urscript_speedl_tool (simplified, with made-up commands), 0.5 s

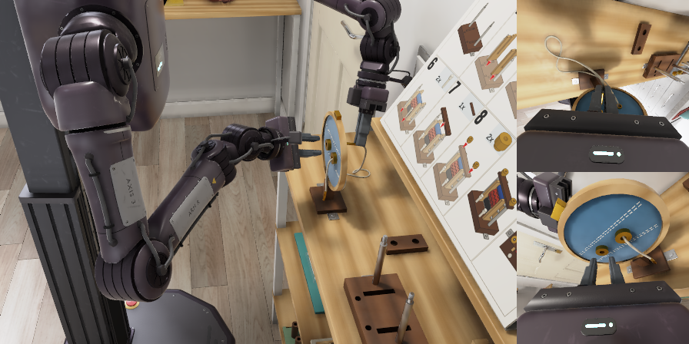R 132 662 976, 76 39 52, 12 71 -70, 21. L 237 659 994, -15 89 -43, 12 -42 -90, 5. Base. Camera 809, 1 60 80, 100 -1 0

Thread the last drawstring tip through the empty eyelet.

right: speedl(in_tool([0.001, -0.002, 0.004, 0.00, 0.03, 0.00]), a=5)
right: rq_move(212)
left: speedl(in_tool([-0.011, -0.003, 0.003, 0.00, 0.00, 0.00]), a=5)
left: rq_move(254)
set_base([0.000, 0.000, 0.000])
